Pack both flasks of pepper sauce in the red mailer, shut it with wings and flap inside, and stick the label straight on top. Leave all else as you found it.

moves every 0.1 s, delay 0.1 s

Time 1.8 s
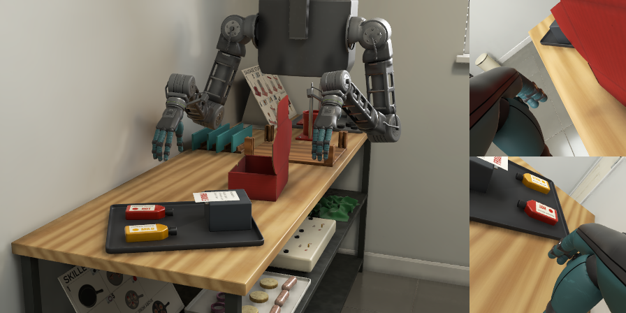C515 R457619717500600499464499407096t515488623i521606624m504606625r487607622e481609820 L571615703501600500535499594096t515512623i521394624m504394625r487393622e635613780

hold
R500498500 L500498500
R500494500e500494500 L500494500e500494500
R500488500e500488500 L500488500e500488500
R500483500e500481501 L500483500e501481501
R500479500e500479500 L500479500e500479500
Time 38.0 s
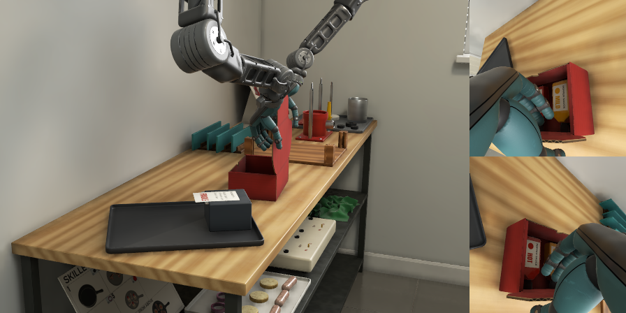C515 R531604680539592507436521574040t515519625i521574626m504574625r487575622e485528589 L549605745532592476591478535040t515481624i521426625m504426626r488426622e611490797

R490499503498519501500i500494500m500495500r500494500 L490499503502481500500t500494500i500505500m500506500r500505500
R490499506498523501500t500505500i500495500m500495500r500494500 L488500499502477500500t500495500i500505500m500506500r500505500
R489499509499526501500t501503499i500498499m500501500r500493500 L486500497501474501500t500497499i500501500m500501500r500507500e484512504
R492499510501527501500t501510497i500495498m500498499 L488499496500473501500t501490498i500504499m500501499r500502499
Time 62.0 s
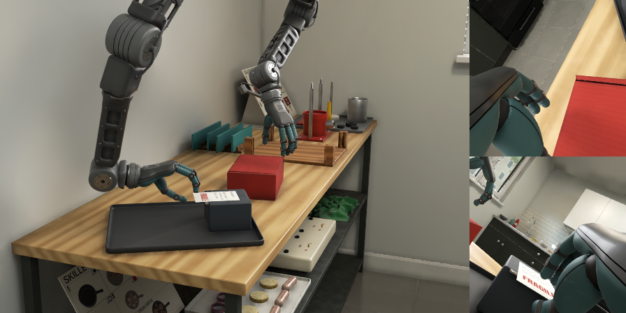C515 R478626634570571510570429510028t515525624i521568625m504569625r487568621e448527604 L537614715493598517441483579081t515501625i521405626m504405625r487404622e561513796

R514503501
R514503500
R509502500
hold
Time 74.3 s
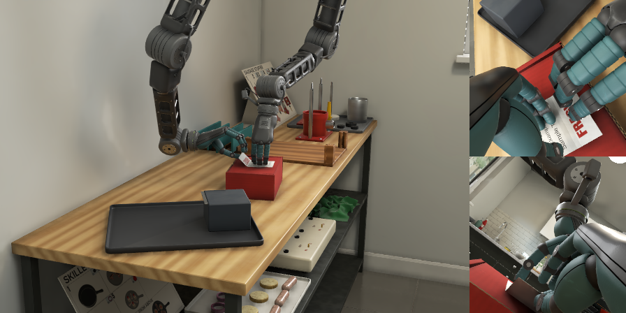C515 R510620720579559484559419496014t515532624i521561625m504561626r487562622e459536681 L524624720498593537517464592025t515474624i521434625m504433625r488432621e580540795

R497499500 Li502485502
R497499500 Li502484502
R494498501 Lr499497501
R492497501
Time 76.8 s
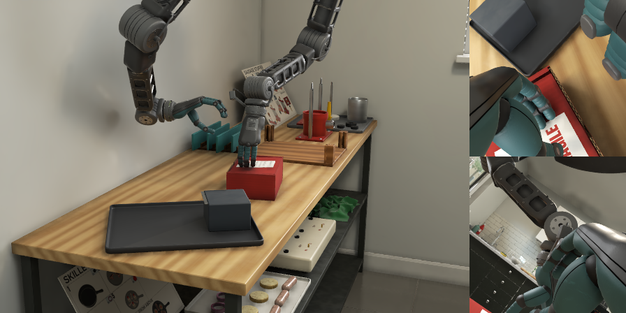C515 R492597723579559484559420496050t515514624i521579625m504579625r487579622e444524670 L517624714497593538518464591030t515474624i523427627m505431626r487432622e574541788

L536506497i499499500m499492502
L534506500i498501500
L526506512i499502500m498493502
L517506527i499502500m498493502
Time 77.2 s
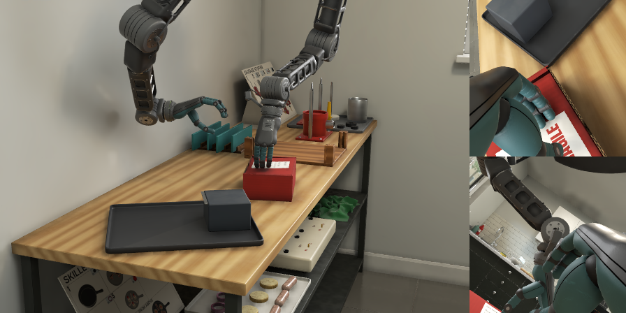C515 R492597723579559484559419497050t515514624i521579625m504579625r487579622e444524670 L529624714497593537518464592030t515474624i521428627m504429626r487432622e581542790

L511506537i499503499m498495502
L509506538i500504499m499496502
L506505527i500504499m500496502
L503505515m500497502
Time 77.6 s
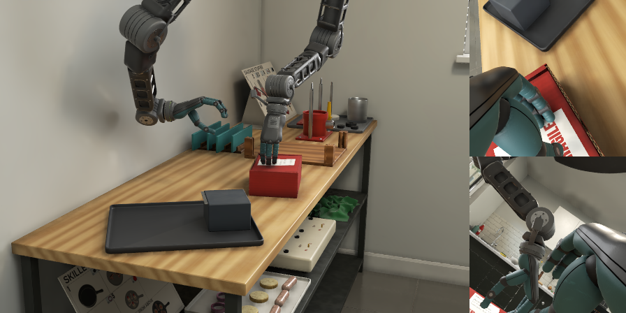C515 R492597723579559484559419496050t515514624i521579625m504579625r487579622e444524670 L532624724498593537517464592028t515474624i521432626m503430626r487432622e585539800

hold
Lm500498502
hold
Lm500498502
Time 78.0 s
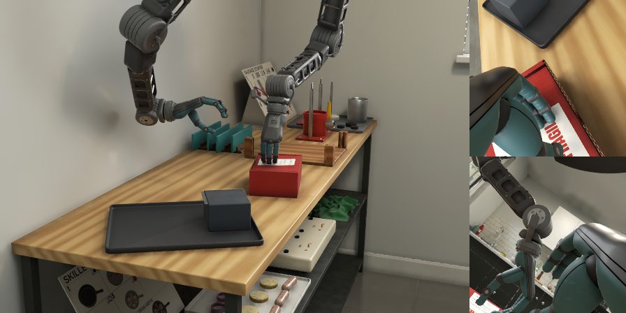C515 R492597723579559484559419497050t515514624i521579625m504579625r487579622e444524670 L532624725498593537517464592027t515474624i521432626m504432625r487432622e585539800

hold
R500501502 Lm500497502
hold
hold
hold
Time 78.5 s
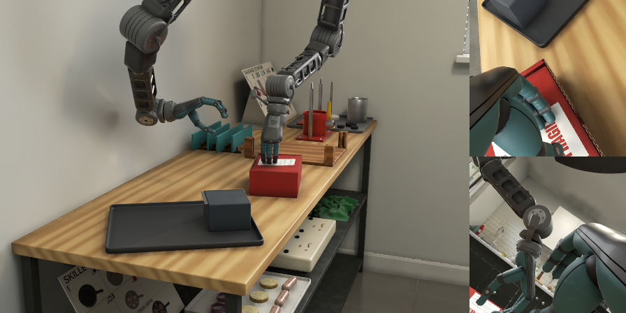C515 R492598723579559484559419497050t515514624i521579625m504579625r487579622e444524671 L532624725498593537517464592026t515474624i521432626m504432625r487432622e585539800

L501491505t500506500i500494500m501490502r500494500
L501476507t500512500i500488500m501483501r500488500
L502459513e509492518
L503451519m500496499
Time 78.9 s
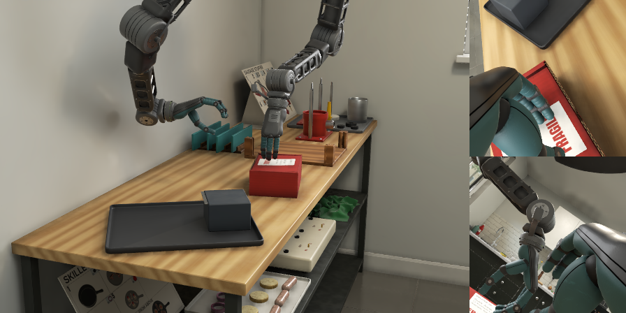C515 R492598723579559484559419496050t515514624i521579625m504579625r487579622e444524671 L532616727498593538517463591048t515483624i521422626m505418627r487422622e586537804

L505449527m499502499
R500500500 L506452530m499504499
L505461526
L504472519
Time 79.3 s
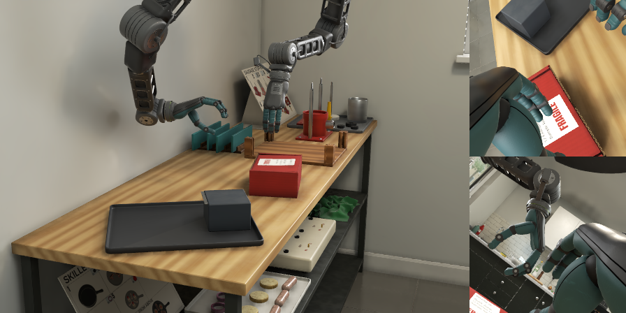C515 R493597723579559484559419496050t515514624i521579625m504579625r487579622e444524671 L534597738498593538517463591050t515486624i521420626m504420626r487420622e591531816

L502485510
hold
hold
hold
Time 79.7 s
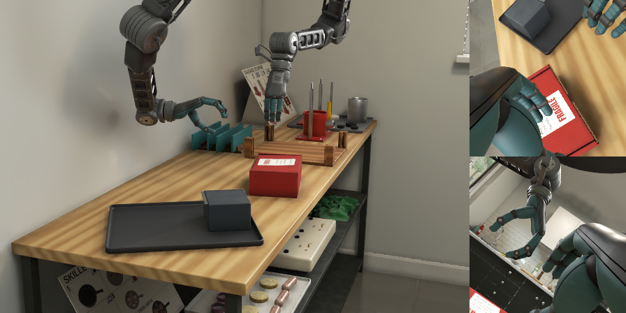C515 R492597723579559484559419496050t515514624i521579625m504579625r487579622e444524671 L535593741499592538517463591050t515486624i521420626m504421625r487420622e592529818

hold
hold
hold
L500501499
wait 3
R513506493501501501500 L505510497t500494500i500506500m500506500r500506500
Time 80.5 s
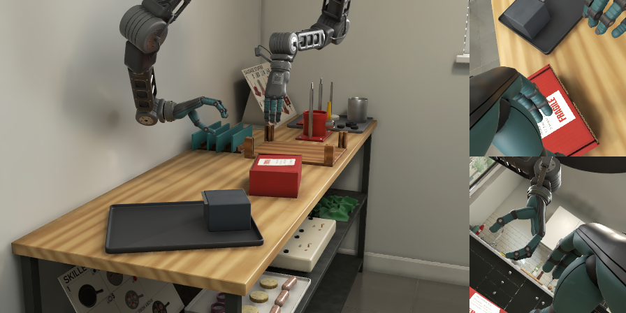C515 R492597723579559484559419496050t515514624i521579625m504579625r487579622e444524671 L535593740499592538517463591050t515486624i521420626m504421625r487420622e592529818

R526513485502502503500 L511522493t500498500i500503500m500503500
R540519477503503504500 L518532490500499500500t501489499i500506499m500503499r500506500
R544521475503504504500 L519535490t500496500i500505500m500505500r500504500
R547523473503504504500 L520536490500498500500t500496500i500505500r500505500
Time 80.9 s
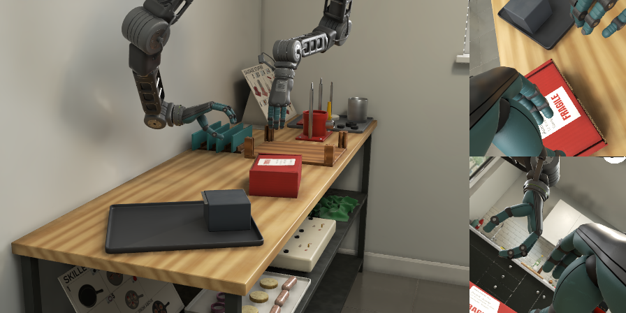C515 R503603717576563483562422492050t515514624i521579625m504579625r487579622e448525667 L539602738498592538517462591039t516479624i521426625m504425625r487426622e595531815

R547523473504504505500 L519536489t499498500i500504500r500505500
R545523473504503505500 L516534491t499497500i500504500m500505500
R541523476503503505500e519510493 L513531492t500496500
R529523484 L508525496t501489498i500507499m500504499
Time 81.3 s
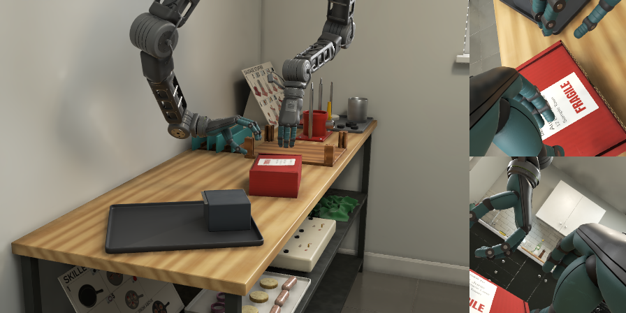C515 R524614705571568482567427484050t515514624i521579625m504579625r487579622e455529664 L547618733498592538515462591029t515475624i521432625m504432625r487432622e598534810

R513521492501501502500 L503519498t500498500i500501500m500501500
R502518499 L499515501
R501515500 L500512500
R500509500 L501507500500499500500
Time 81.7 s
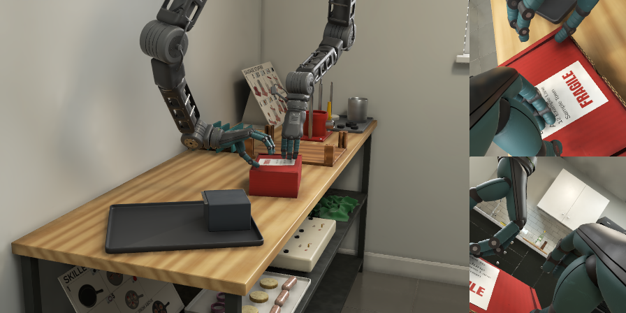C515 R528621703570570483567428483048t515516624i521579625m504579625r487579622e459533667 L548624733498592538516463591023t515472624i521434625m504434625r487432621e597535808

L501505500m500497501
Rt500493501 L500504493i500497501m500495502
Rt500491501 L498504484i500496501r500497501
Rt500489501 L497503477i501494501m500492503r500495502
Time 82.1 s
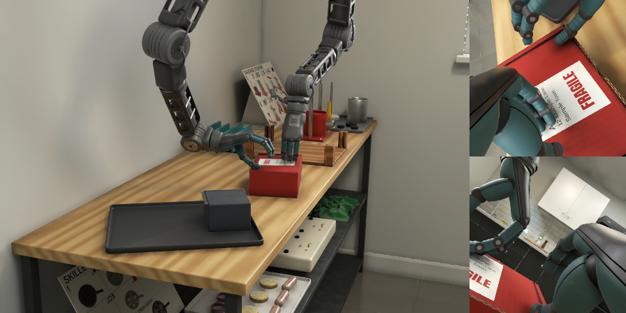C515 R527622703569570483568429483043t515521623i521579625m504579625r487579622e459533667 L547625730497592538515463592020t515473624i521438624m504438623r488436620e596536806

Rt500488501 L496503477i501492502m500491503r500494502
Rt500487501 L495503485i501491502m500490504r500493502
Rt500485501 L491503494m500489504e496504491
Rt500484501 L486503507i500490502m500488504r499492502
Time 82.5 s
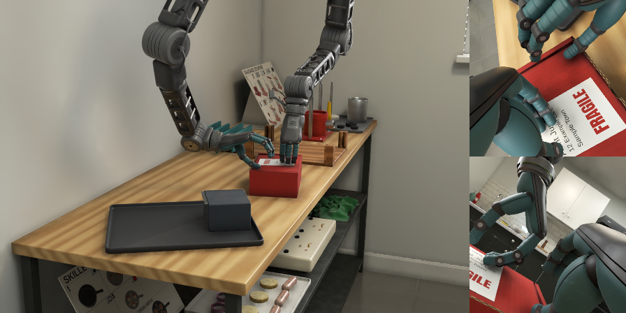C515 R527622703569570483568429483044t515520623i521579625m504579625r487579622e459533667 L545624723497593538514463592022t515473624i521436625m504437624r488434621e593539801

Rt500483501 L481504516m500488504
Rt500483501 L475505518i501491501m500489503
Rt500482501 L471506515i501494501m500491503
Rt500481501 L468506512
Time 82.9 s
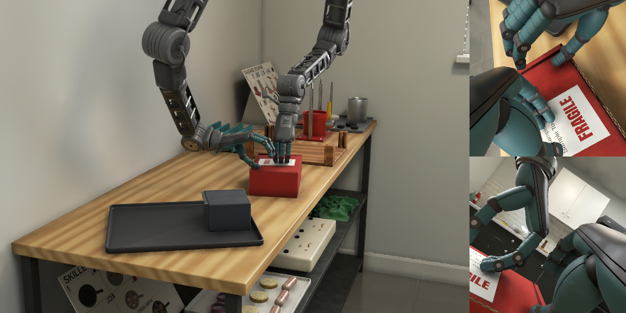C515 R527621703569570483568429483045t515519624i521579625m504579625r487579622e459533667 L537624727498593537514464592027t515473624i521431625m504432625r487430622e589538802

Rt500480501 L470506512
L482506519i501496501r501498501
Rt500479500 L494505526
Rt499478499 L501505524i501498501r501499501
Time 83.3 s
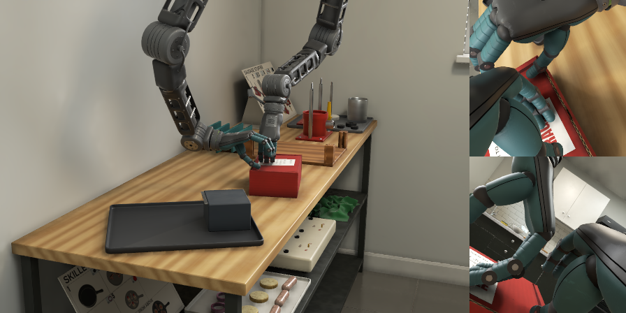C515 R527621703569570483568429483045t516519625i521579625m504579625r487579622e459533666 L529624730497593536514464592029t515473624i521429626m504430625r487429622e584537805

Rt499477499 Lr500501500
Rt499476499 Li500501500m500496502
Rt499476499 Li499502500m500497502r500502499
R501505500t498475499 L502504507t500507500i499495500m500490502r500495499
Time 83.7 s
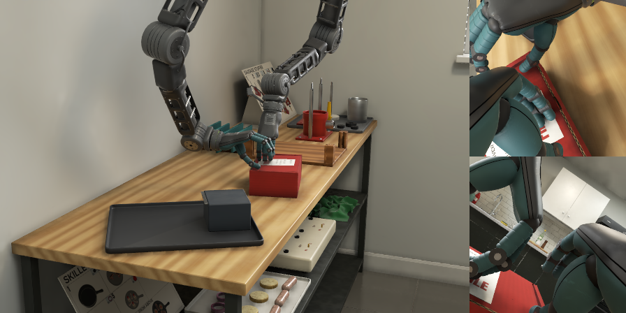C515 R527621703569570483568429483046t516518624i521579625m504579625r487579622e459533666 L529624733497593536515464592030t515474624i522429626m504429625r488430623e585536806

L502493507t500512500i499488499m500483501r500490499
R501503500 L502478508i499486499m500482501
R500494499 L503461513i500494499m500486500
R497482498t500475498 L503451520i500501500m500502499
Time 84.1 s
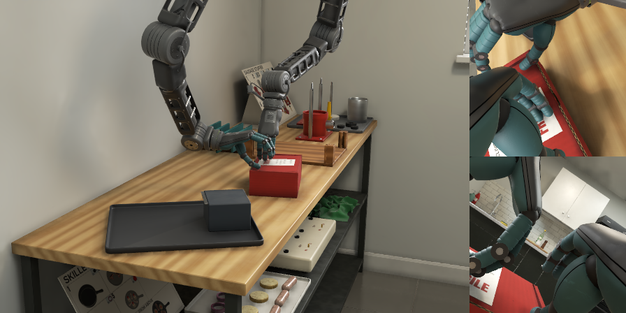C515 R528620703569570483568429482049t514516625i521579625m504579625r487579622e458532666 L529619736497593538515463592054t515484624i521417625m504413627r488421621e586534810

R485469498 L504448529m500508499e515480530
R473461497t500497499 L504451530i500503500m500509499
R465461496t500515501 L504461525
R464465496t501519501 L503472519
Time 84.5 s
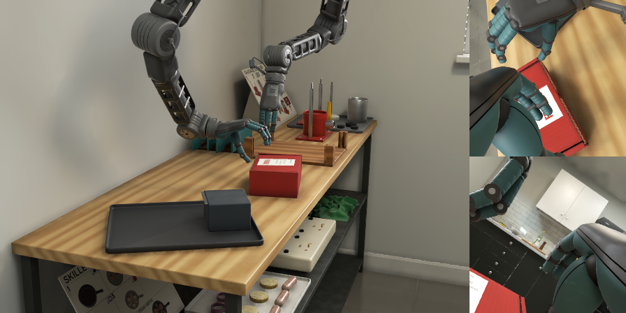C515 R521608702569570483568429483068t514496623i521579625m504579625r487579622e449522658 L531599746497593538515463592051t515486624i521420625m504420625r488420621e592526822

R470472496t501515500 L502485510
R479480498t500508500
R489490499
hold
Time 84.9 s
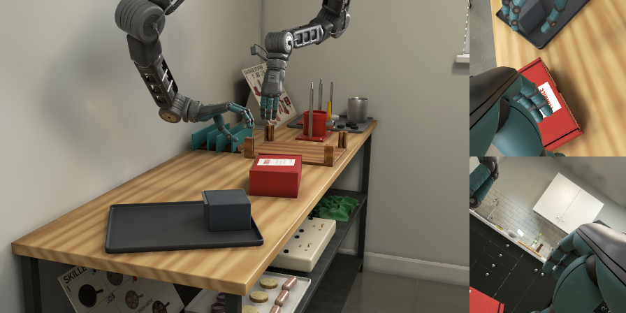C515 R510598701569570482568429483051t515513624i521579625m504579625r487579622e443515655 L532593750497592538515463592050t515486624i521421625m504421625r488420621e593523824

R500500500
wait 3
R500500499
hold
hold
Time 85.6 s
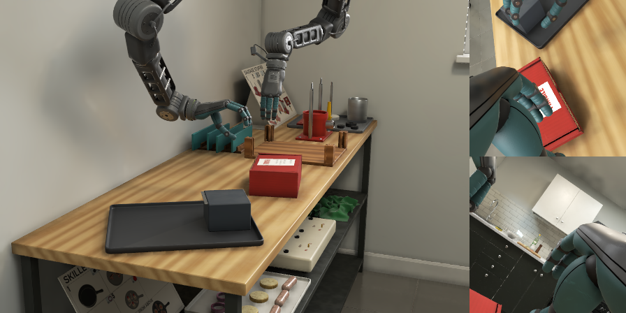C515 R510597701569570482568428483050t515514624i521579625m504579625r487579622e443515655 L532593750498592538515462592050t515486624i521421625m504421625r488420621e593524824

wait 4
R500501500
hold
hold
hold
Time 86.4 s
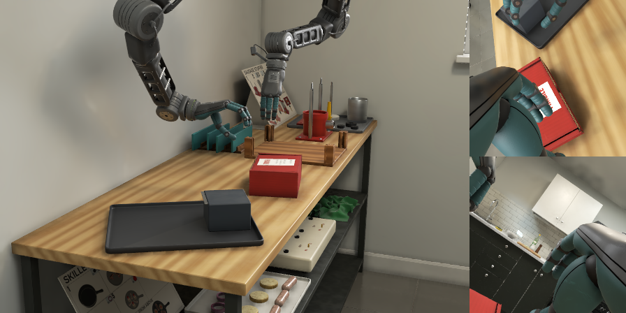C515 R510597700569570482568428483050t515514624i521579625m504579625r487579622e443515655 L532593750497592538515462592050t515486624i521421625m504421625r488420621e593524824

hold
hold
hold
hold
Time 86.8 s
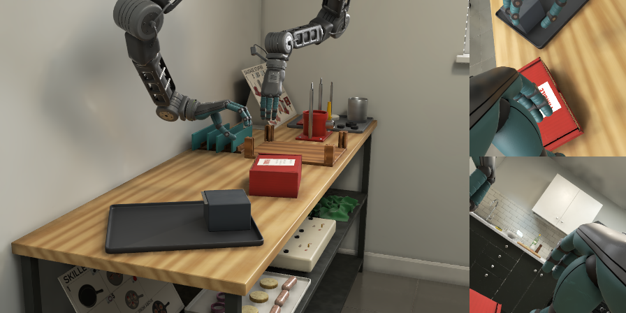C515 R510597700569570482568428483050t515514624i521579625m504579625r487579622e443515655 L532593750497592538515462592050t515486624i521421625m504421625r488420621e593524824

hold
hold
hold
hold
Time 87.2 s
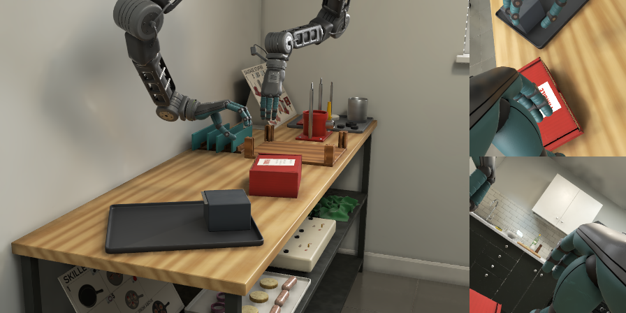C515 R510597700569570482568428483050t515514624i521579625m504579625r487579622e443515655 L532593750497592538515462592050t515486624i521421625m504421625r488420621e593524824

done
